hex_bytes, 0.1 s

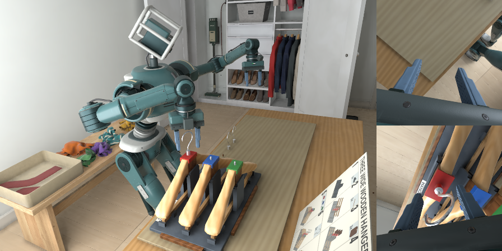R -26 462 899, 1 100 0, 98 0 20, 57. L 332 445 1556, 1 97 -25, -100 0 -4, 58. Base. Camera 678, -2 40 92, 100 6 0

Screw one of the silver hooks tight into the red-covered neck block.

8028007FA7FC80354E7BF80080080080080080078D800800800
